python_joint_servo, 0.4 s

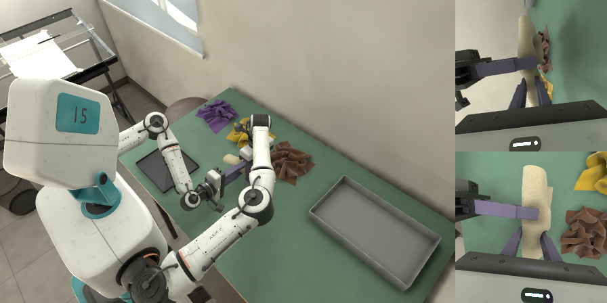R joints 97 8 -96 54 -76 95 -45, 551 -67 104, -12 0 -99, 99 1 -12, 46. L joints 88 3 -120 109 6 -102 31, 546 -13 111, 98 1 -18, -18 0 -98, 22. Torso joints 274. Base. Camera 82 -532 1025, 40 52 -76, 74 -67 -7
right.servo_j([1.700, 0.144, -1.680, 0.940, -1.326, 1.659, -0.783])
right.gripper.move(0.046)
left.servo_j([1.543, 0.055, -2.091, 1.899, 0.112, -1.782, 0.547])
left.gripper.move(0.022)
torso.move(0.274)
base.move(0.000, 0.000, 0.000)

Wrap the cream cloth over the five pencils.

right.gripper.move(0.040)
left.servo_j([1.542, 0.052, -2.091, 1.898, 0.111, -1.785, 0.547])
left.gripper.move(0.018)
